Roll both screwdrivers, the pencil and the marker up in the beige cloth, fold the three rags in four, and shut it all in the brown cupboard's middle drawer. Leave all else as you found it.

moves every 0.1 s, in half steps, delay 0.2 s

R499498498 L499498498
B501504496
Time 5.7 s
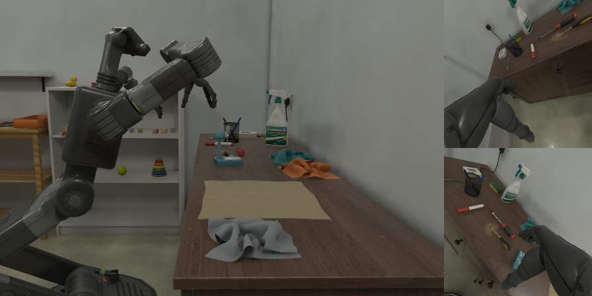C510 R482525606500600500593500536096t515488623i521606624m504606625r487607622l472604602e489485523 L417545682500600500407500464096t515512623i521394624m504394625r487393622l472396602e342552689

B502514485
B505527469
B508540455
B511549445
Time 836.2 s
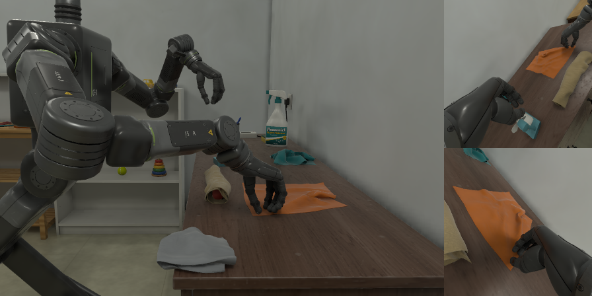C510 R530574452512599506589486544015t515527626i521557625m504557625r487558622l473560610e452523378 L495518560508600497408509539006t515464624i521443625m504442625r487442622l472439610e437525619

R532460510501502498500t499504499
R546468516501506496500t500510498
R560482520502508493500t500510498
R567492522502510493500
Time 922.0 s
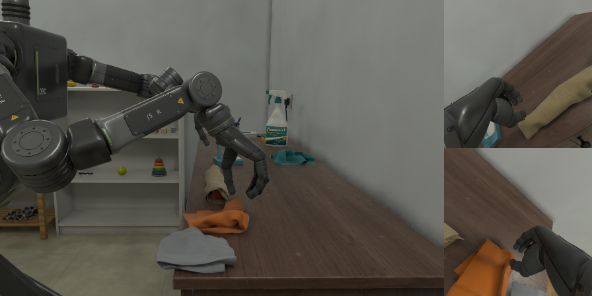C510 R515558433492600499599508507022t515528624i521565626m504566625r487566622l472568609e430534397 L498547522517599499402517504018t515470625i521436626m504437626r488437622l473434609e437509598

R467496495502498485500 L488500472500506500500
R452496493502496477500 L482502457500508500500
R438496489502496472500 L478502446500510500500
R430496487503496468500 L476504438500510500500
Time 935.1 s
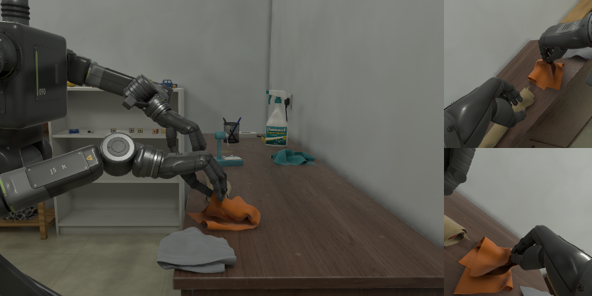C510 R503561435561579508578439510000t515539625i522551626m504549626r487547621l472549609e388554390 L483553477516599495405517528018t515470625i521436626m504437626r488437622l473434609e448516567

R502492499500502500500t502520492i498488495m500495497
R506488498499502502500t502523491i498486494m500494497
R512478499498502509500
R518470497498502513500
R524462495498502515500
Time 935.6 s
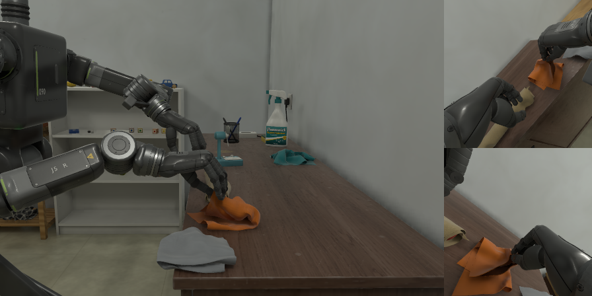C510 R504559434559580507580440509000t516541625i524550626m504549625r487547621l472549609e390553390 L483553477516599495405517528018t515470625i521436626m504437626r488437622l473434609e448516567

R529458494499502517500
R532458495499504519500
R536460496497504520500
R539462497497504520500
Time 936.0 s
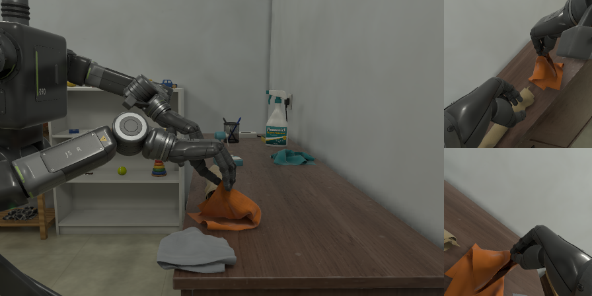C510 R510552433550586505586450508000t515542624i524550626m504549625r487547621l472549609e402547387 L483553477516599495405517528018t515470625i521436626m504437626r488437622l473434609e448516567

R539462497499504517500
R535466498500502515500
R530470498499502513500
R522478498499502511500
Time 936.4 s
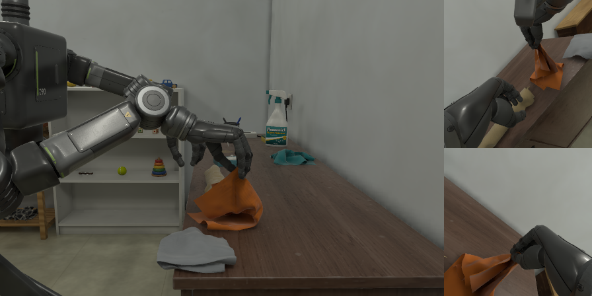C510 R517546432539592503592461506000t515542624i524550626m504549625r487547621l472549609e414542389 L483553477516599495405517528018t515470625i521436626m504437626r488437622l473434609e448516567

R513484501
hold
R501494502
hold
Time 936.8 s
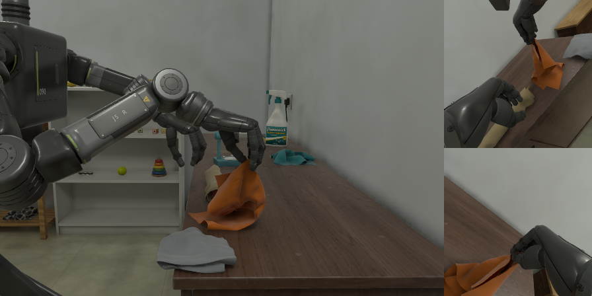C510 R520543432535594502594465506000t515542624i524550626m504549625r487547621l472549609e420539391 L483553477516599495405517528018t515470625i521436626m504437626r488437622l473434609e448516567

hold
hold
hold
hold
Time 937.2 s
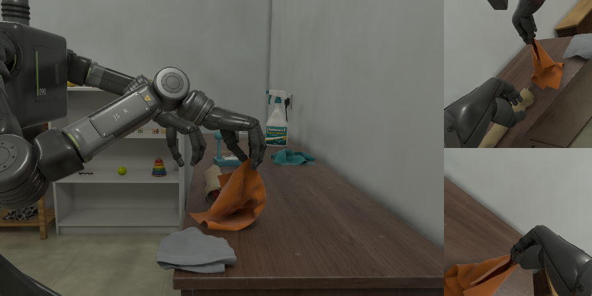C510 R520543432535594502594465506000t515542624i524550626m504549625r487547621l472549609e420539391 L483553477516599495405517528018t515470625i521436626m504437626r488437622l473434609e448516567

hold
hold
hold
hold
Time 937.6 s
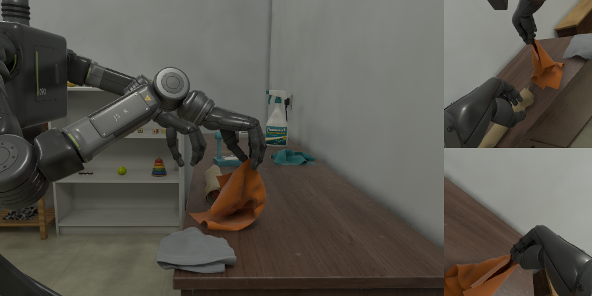C510 R520543432535594502594465506000t515542624i524550626m504549625r487547621l472549609e420539391 L483553477516599495405517528018t515470625i521436626m504437626r488437622l473434609e448516567

hold
R498498501498498501500 L500496500t500505500i500495500m500494500r500494500l500494500
R498498501498494501500 L503496497496500501500t500508500i500492500m500492500r500492500l500492500
R498496501501490502500 L508492491491500505500r500493500l500493500
R498496501501484502500 L513492488488498510500
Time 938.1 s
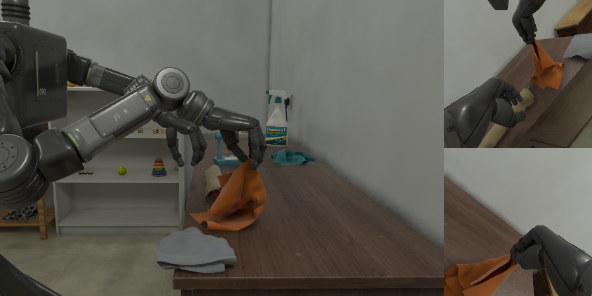C510 R520543431534594502593465508000t515542624i524550626m504549625r487547621l472549609e420539391 L483553477516599494405517528030t515475625i521431626m504431626r488430622l473428609e448516566

R498496501500480500500 L519488486485498513500
R498498501500476500500 L522488483483498513500
R498498501500476500500 L522488481483500513500e501498498
R500496500500476500500 L522488481483500513500
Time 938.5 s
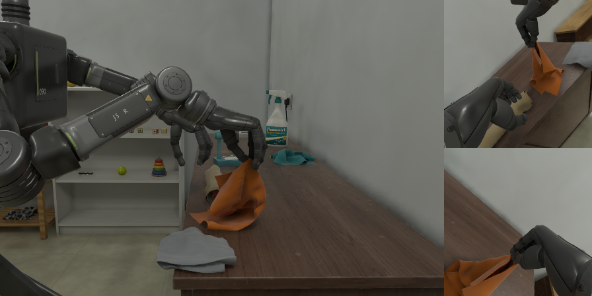C510 R520543431533594507592466519000t515542624i524550626m504549625r487547621l472549609e419536388 L487551474509599485404512525034t515478625i521428626m504429626r487428622l473427609e448517566

R500496500498476501500 L522486481481500514500
R500496500499474502500 L522488481481498514500
R498496501501474502500 L522488481481498514500
R498498501501474502500 L521490479481498514500
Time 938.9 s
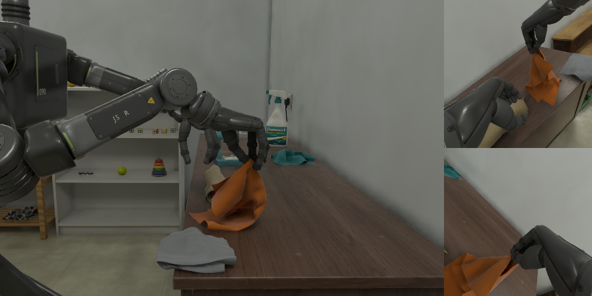C510 R520543431531594511588467534000t515542624i524550626m504549625r487547621l472549609e419533385 L491549469499596474403506524034t515478625i521428626m504429626r487428622l473426609e448517565

R498498501500476500500 L523492479481498514500
R498498501498480501500 L526496476481498514500
R498498501498482501500 L530500473481496512500
R499496502501484502500 L529504469479496512500
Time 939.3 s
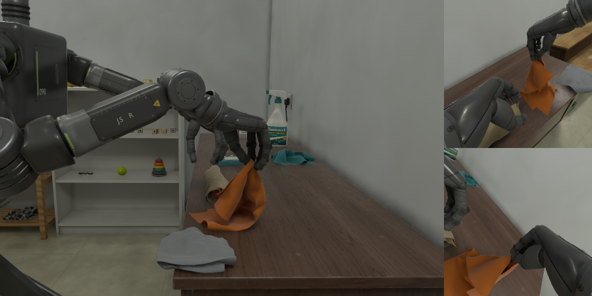C510 R520543431528595516582468548000t515542624i524550626m504549626r487547621l472549609e420531384 L495548464491592462403499522034t515478625i521428626m504429626r487428622l473426609e448518562

R499496502501484502500 L529508469479494512500
R499496502501484502500 L530508468479494512500
R498498501498484501500 L530506468481494512500
R498496501498484501500 L529506469481496512500
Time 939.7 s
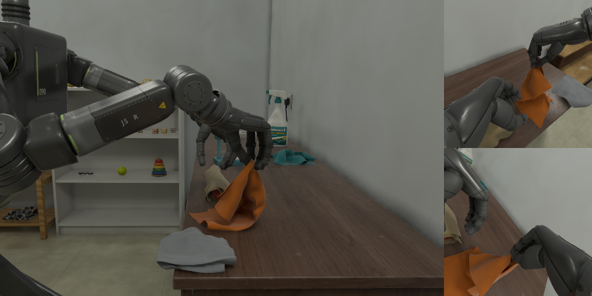C510 R520543431525595519576469557000t515542624i524550626m504549626r487547621l472549609e421530385 L502550456484584448402493519034t515478625i521428626m504429626r487428622l473426609e448521556

R499496502500486500500 L527506471481496512500
R499496502500488500500 L524506476482496511500
R499498502500490500500 L515502481488496508500
L509502489493496504500
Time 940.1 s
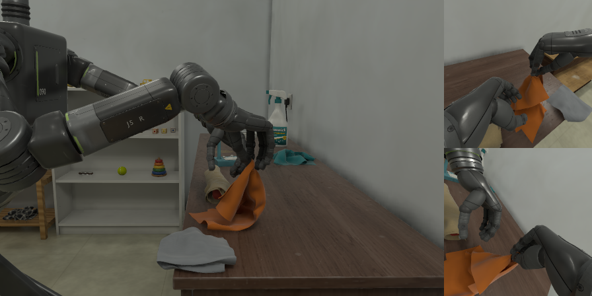C510 R520543431523595521571469564000t515542624i524550626m504549626r487547621l472549609e423529386 L507551451479576439402488518034t515478625i521428626m504429626r487428622l473426609e447523549

L503498495496498501500
hold
hold
hold
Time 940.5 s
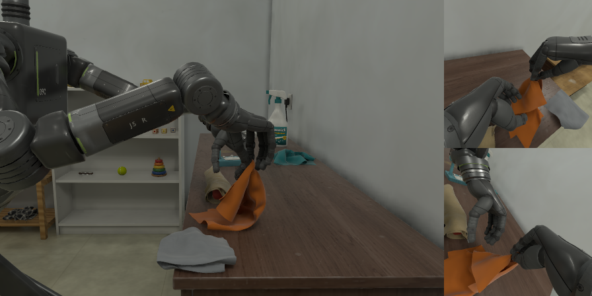C510 R521543431522595521569469565000t515542624i524550626m504549626r487547621l472549609e424529386 L508551449478574436402486517034t515478625i521428626m504429626r487428622l473426609e447523547

hold
hold
L497498503
hold
hold
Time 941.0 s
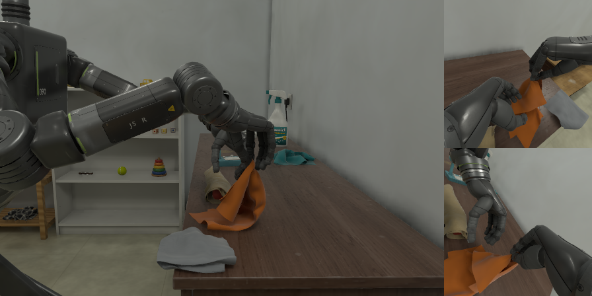C510 R521543431522595521569469565000t515542624i524550626m504549626r487547621l472549609e424529386 L508551449478574436402486517034t515478625i521428626m504429626r487428622l473426609e447523547

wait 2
R497494503 L495496505501500498500
R499490502498502501500 L492494509503500497500
R499484502498506501500 L486490516509502493500e505490517
R499478502498508501500 L481486522511502488500e505488526
R499472504499510502500 L477484529515504485500
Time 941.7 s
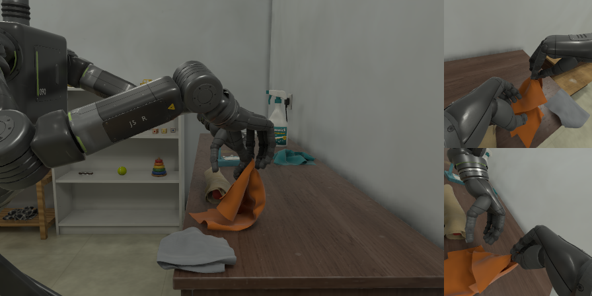C510 R521542431522595520570470564000t515542624i524550626m504549626r487547621l472549609e424528386 L507551450479576438402488517034t515478625i521428626m504429626r487428622l473426609e447523549

R499468504499512502500 L471484531516504485500
R499468504499514502500 L472482533518504484500
R501468504498514501500 L472482533520504482500
R501468504498514501500 L472482533520504482500
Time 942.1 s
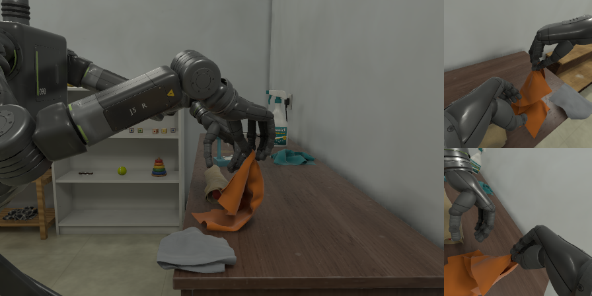C510 R521536431522596517576472558000t515542624i524550626m504549626r487547621l472549609e425526385 L502548457487585448402497519034t515478625i521428626m504429626r487428622l473426609e448521556

R499466504499514502500 L470484534518504484500
R499466504499514502500 L473484535518504484500
R499466504499514502500 L473484535518504484500
R504464505498514501500e513480501 L474486534518504482500
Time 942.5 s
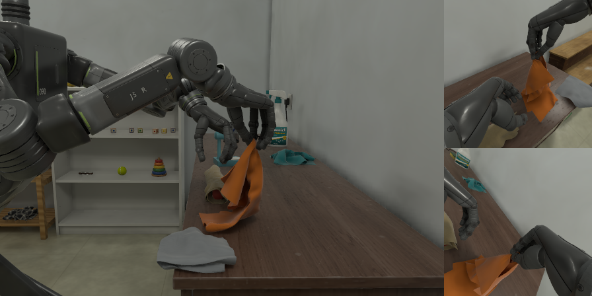C510 R521531432523596514582473551000t515542624i524550626m504549626r487547621l472549609e426524385 L498546464497592460402506521034t515478625i521428626m504429626r487428622l473426609e448519562

R504460507498516501500 L475486536515502481500
R504458507498516501500 L478488538513502480500
R504456507500518500500 L478490540510502478500e495492535
R506454507500518500500 L480490539510502478500
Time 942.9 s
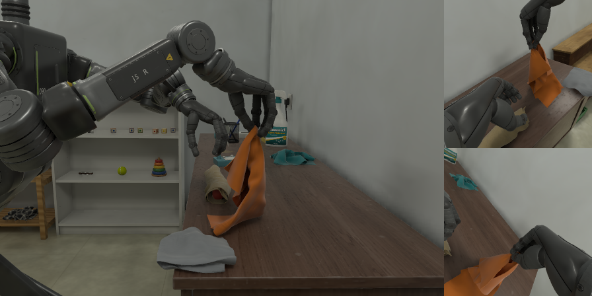C510 R522524432523597511587474542000t515542624i524550626m504549626r487547621l472549609e429520386 L494544471508595469404516524034t515478625i521428626m504429626r487428622l473426609e448517567

R507454509500518500500 L481492541512502478500
R507454509500518500500 L480492539512502478500
R507454509500518500500 L480492539512502478500
R507454509500518500500 L481492541510502478500
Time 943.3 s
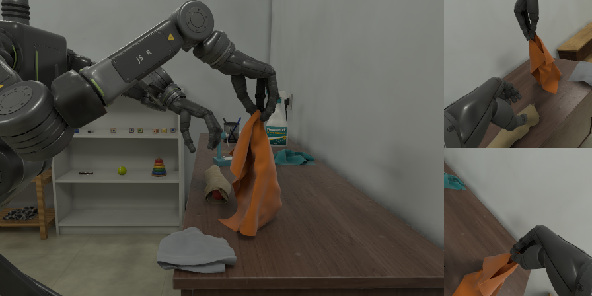C510 R524515434524597509591474531000t515542624i524550626m504549626r487547621l472549609e433517388 L491542479522595476408528527034t515478625i521428626m504429626r487428622l473426609e446516574

R506454507498518501500 L481492541510502478500
R506458507498516499500 L481494537511502480500
R504464507499514498500 L484494532510500483500e494494523
R504474505500510500500 L488496522507500488500
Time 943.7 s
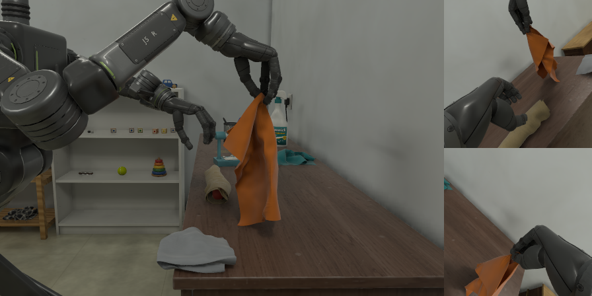C510 R526508434525597505594474522000t515542624i524550626m504549626r487547621l472549609e437513391 L488541485534592482412538530034t515478625i521428626m504429626r487428622l473426609e444516581

R501482504500506500500 L492496515504500493500
R499488502
R498494501500502500500 L497498505
hold
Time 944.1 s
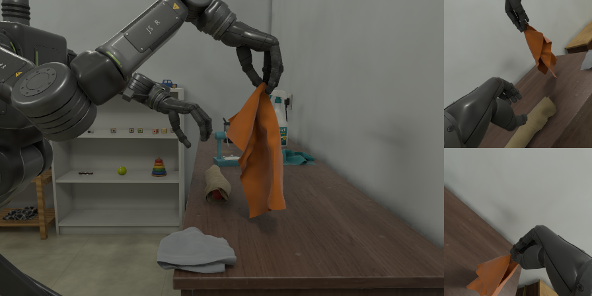C510 R526505435525597504595474517000t515542624i524550626m504549626r487547621l472549609e439511392 L487541489539591485415542531034t515478625i521428626m504429626r487428622l473426609e443515583

hold
hold
hold
hold
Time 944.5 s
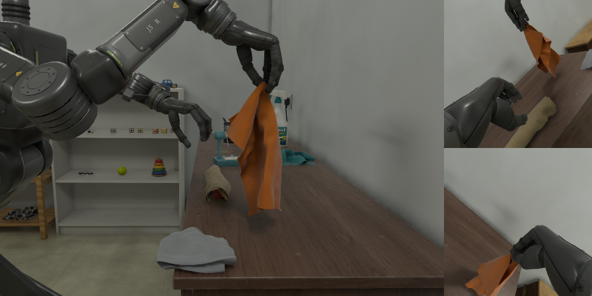C510 R526504435525597504595474517000t515542624i524550626m504549626r487547621l472549609e439511392 L487541489539591485415542531034t515478625i521428626m504429626r487428622l473426609e443515583

hold
hold
hold
hold
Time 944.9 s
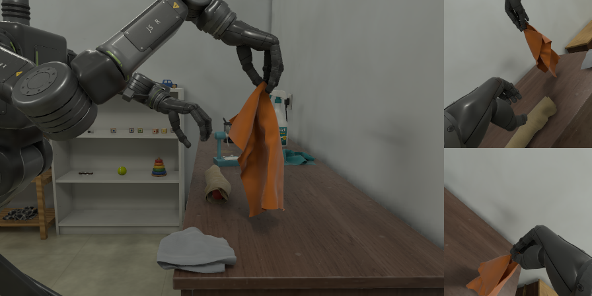C510 R526504435525597504595474517000t515542624i524550626m504549626r487547621l472549609e439511392 L487541489539591485415542531034t515478625i521428626m504429626r487428622l473426609e443515583

hold
hold
hold
hold
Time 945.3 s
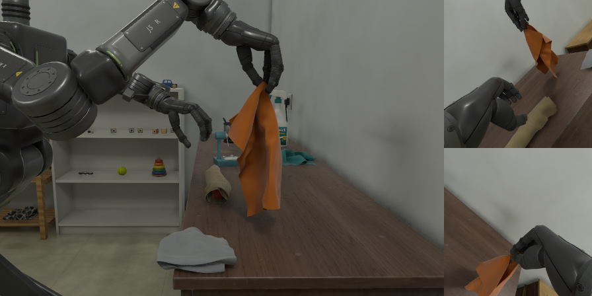C510 R526505435525597504595474517000t515542624i524550626m504549626r487547621l472549609e439511392 L487541489539591485415542531034t515478625i521428626m504429626r487428622l473426609e443515583

hold
hold
hold
hold
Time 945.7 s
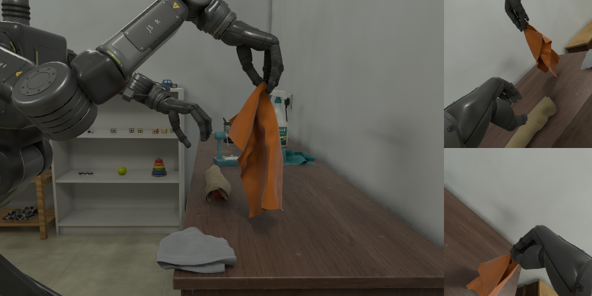C510 R526505435525597504595474517000t515542624i524550626m504549626r487547621l472549609e439511392 L487541489539591485415542531034t515478625i521428626m504429626r487428622l473426609e443515583

hold
hold
hold
hold
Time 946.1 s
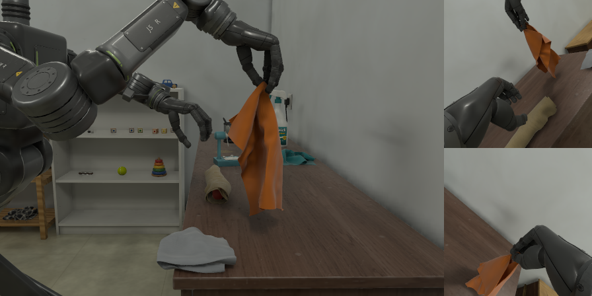C510 R526504435525597504595474517000t515542624i524550626m504549626r487547621l472549609e439511392 L487541489539591485415542531034t515478625i521428626m504429626r487428622l473426609e443515583

hold
hold
hold
hold
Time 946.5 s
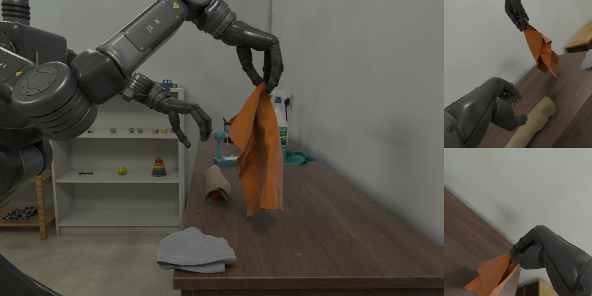C510 R526504435525597504595474517000t515542624i524550626m504549626r487547621l472549609e439511392 L487541489539591485415542531034t515478625i521428626m504429626r487428622l473426609e443515583

hold
hold
hold
hold
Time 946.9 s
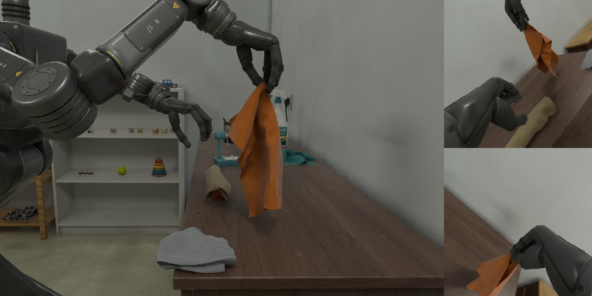C510 R526504435525597504595474517000t515542624i524550626m504549626r487547621l472549609e439511392 L487541489539591485415542531034t515478625i521428626m504429626r487428622l473426609e443515583

hold
hold
hold
hold
hold
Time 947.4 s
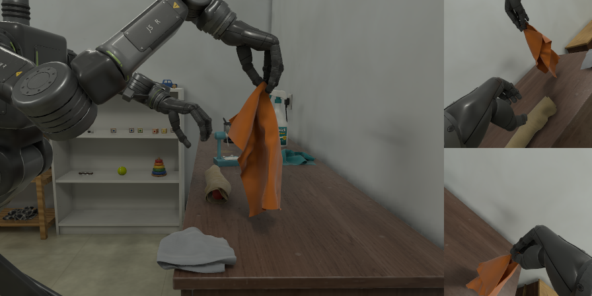C510 R526504435525597504595474517000t515542624i524550626m504549626r487547621l472549609e439511392 L487541489539591485415542531034t515478625i521428626m504429626r487428622l473426609e443515583

hold
hold
hold
hold
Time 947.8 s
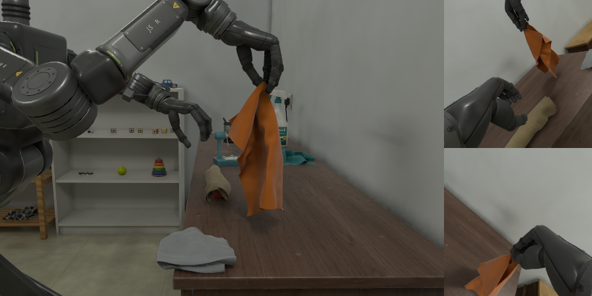C510 R526504435525597504595474517000t515542624i524550626m504549626r487547621l472549609e439511392 L487541489539591485415542531034t515478625i521428626m504429626r487428622l473426609e443515583

R497498503 L496498501
R493498504 L494498502 B502500500
R490498503 L490498501 B503500500
R488496501 L488498501 B505500500
R486498502 L486498502 B507500500
R480496502 L482498501 B509500500
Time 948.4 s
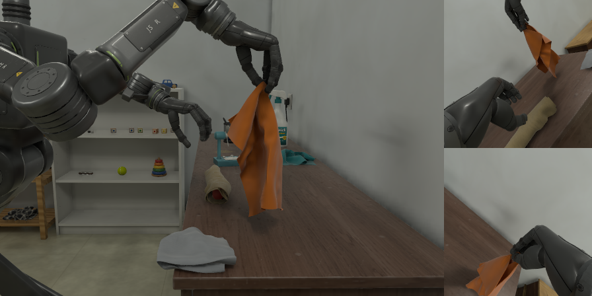C510 R526504435525597504595474517000t515542624i524550626m504549626r487547621l472549609e440511392 L487541489539591485415542531034t515478625i521428626m504429626r487428622l473426609e444516583

R478498502 L478498502 B510500500
R474496503 L474498503 B511500500
R471496502 L471496502 B512500500
R470498502 L470498502 B513500500
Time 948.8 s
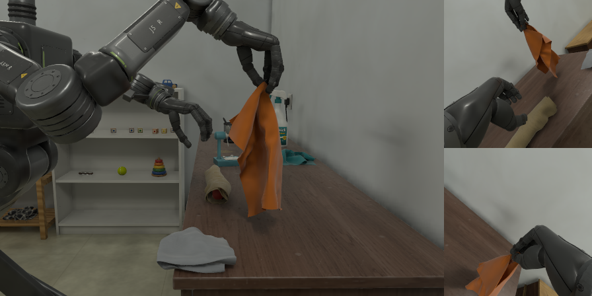C510 R527504435525597504595474517000t515542624i524550626m504549626r487547621l472549609e442512390 L487541489539591485415542531034t515478625i521428626m504429626r487428622l473426609e448517583

R467498501 L467498501 B515499500
R467496501 L465498502e501502496 B516499500
R467496501 L465498500e501500496 B516500500
R463498502 L463498500e500502494 B516500500
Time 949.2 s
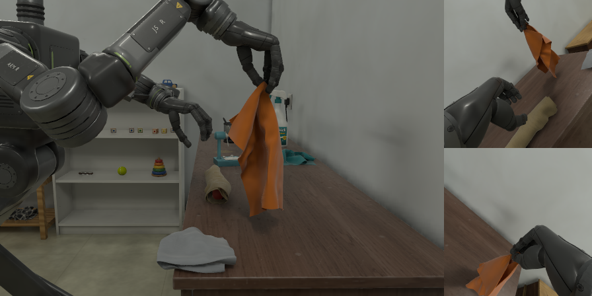C510 R527504435526597504595474517000t515542624i524550626m504549626r487547621l472549609e446513388 L488541489539591485415542531034t515478625i521428626m504429626r487428622l473426609e454518583

R460496505 L461498503e500506494 B517500500
R459496503 L461498503 B517500500
R463498502 L463498502 B517500499
R465498502 L463500502 B517500499
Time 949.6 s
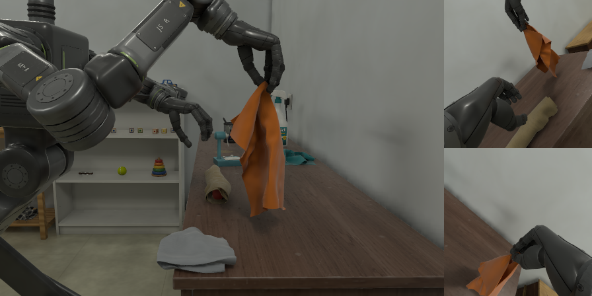C510 R527504435526597504595474517000t515542624i524550626m504549626r487547621l472549609e450513385 L488541489539591485415542531034t515478625i521428626m504429626r487428622l473426609e461519582

R463496502 L463498500 B516500500
R463498502 L465498502 B516500500
R465498502 L468498503 B515499500
R470496502500498500500 L467498501 B514499500
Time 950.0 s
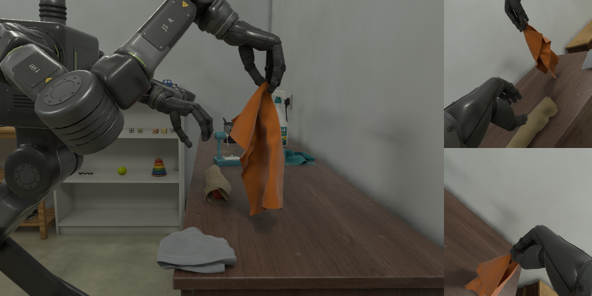C510 R527505435525597504595474517000t515542624i524550626m504549626r487547621l472549609e453514382 L488541489539591485415542531034t515478625i521428626m504429626r487428622l473426609e468521580

R471496502 L471498500e504502486 B513500500
R471496502 L471498502 B512500500
R476498505 L478498504 B510500500
R478498504 L478498502 B509500500
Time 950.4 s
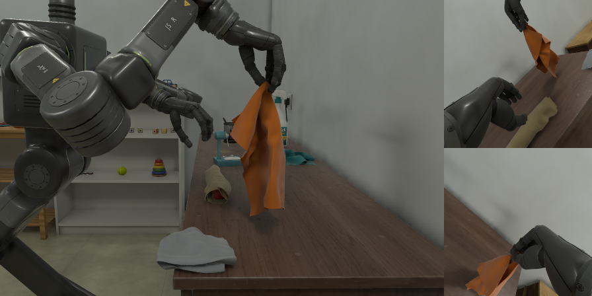C510 R528504435525597505595474518000t515542624i524550626m504549626r487547621l472549609e456514380 L488541489539591485415542531034t515478625i521428626m504429626r487428622l473426609e474522578

R482498501 L482498501 B508500500
R485496500 L484498501 B506500500
R488498501 L490498501 B504500500
L492498502
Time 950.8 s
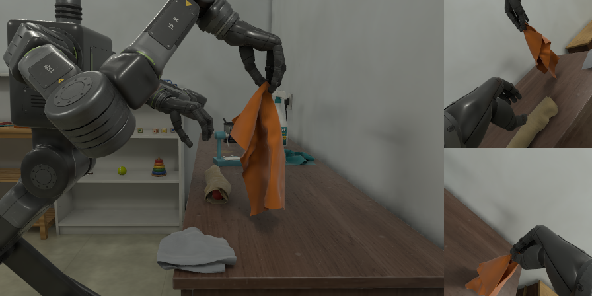C510 R528504435525597505595474517000t515542624i524550626m504549626r487547621l472549609e458514379 L488541489539591485415542531034t515478625i521428626m504429626r487428622l473426609e478523576

hold
R497496503
hold
hold
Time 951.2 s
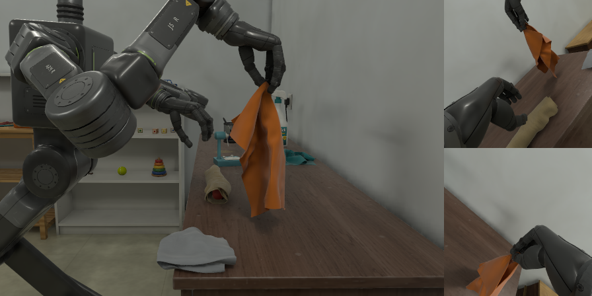C510 R527504435525597505595474517000t515542624i524550626m504549626r487547621l472549609e458514379 L488541489539591485415542531034t515478625i521428626m504429626r487428622l473426609e478523576

hold
hold
hold
hold
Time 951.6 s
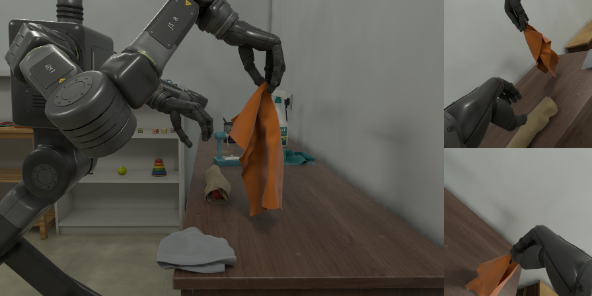C510 R527504435525597505595474517000t515542624i524550626m504549626r487547621l472549609e458514379 L488541489539591485415542531034t515478625i521428626m504429626r487428622l473426609e478523576

hold
hold
hold
hold
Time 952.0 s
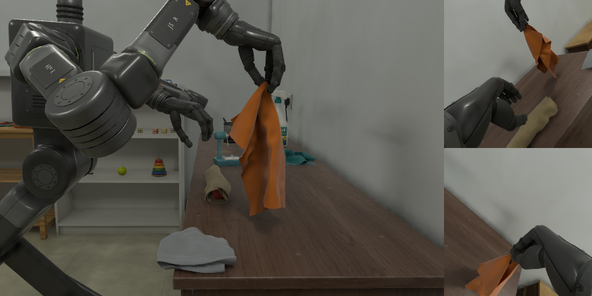C510 R527504435525597505595474517000t515542624i524550626m504549626r487547621l472549609e458514379 L488541489539591485415542531034t515478625i521428626m504429626r487428622l473426609e478523576

hold
hold
hold
hold
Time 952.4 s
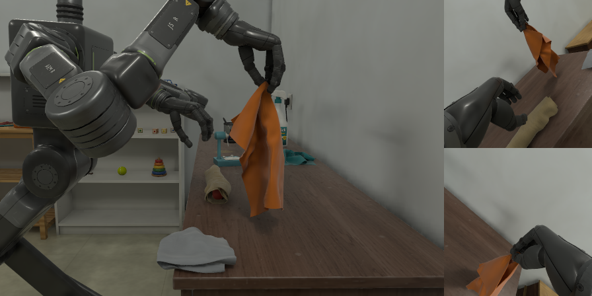C510 R527504435525597505595474517000t515542624i524550626m504549626r487547621l472549609e458514379 L488541489539591485415542531034t515478625i521428626m504429626r487428622l473426609e478523576

hold
hold
hold
hold
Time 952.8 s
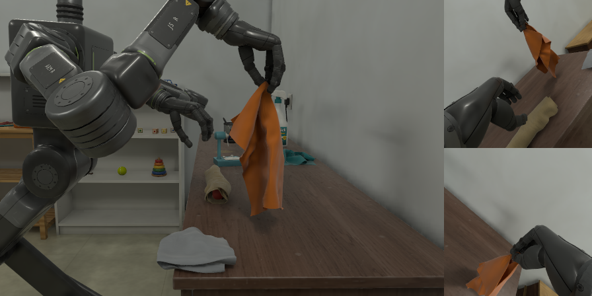C510 R527504435525597505595474517000t515542624i524550626m504549626r487547621l472549609e458514379 L488541489539591485415542531034t515478625i521428626m504429626r487428622l473426609e478523576

hold
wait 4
R497498505500498500500 L499498504
R498498509500494500500 L505498509
R499496517500488500500 L511498518501500502500
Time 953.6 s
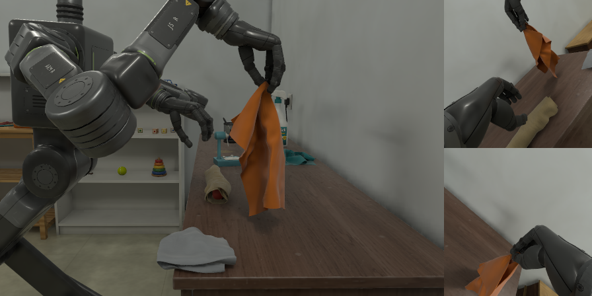C510 R527504435525597505595474517000t515542624i524550626m504549626r487547621l472549609e458514379 L488541489539591485415542531034t515478625i521428626m504429626r487428622l473426609e478523576

R498496523500482500500 L517498524
R496496530500478500500 L523498531501500504500
R497496532499474498500 L526498534501500504500
R497496534499474498500 L528498538501500504500
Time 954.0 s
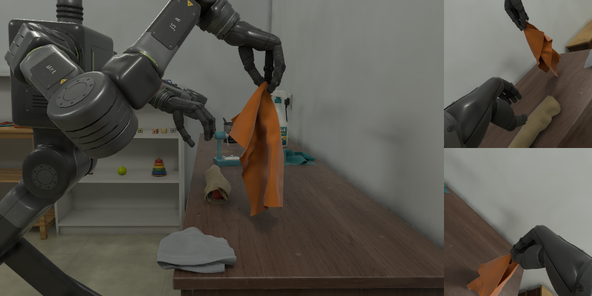C510 R527504439524597507593475526000t515542624i524550626m504549626r487547621l472549609e459515380 L491541492538591486414541532034t515478625i521428626m504429626r487428622l473426609e476522582

R497496534500472500500 L528498538501500504500
R497498534500472500500 L527498536501500504500
R497496534500472500500 L527498536501500504500e484476544
R497496534500474500500 L527498536501500504500
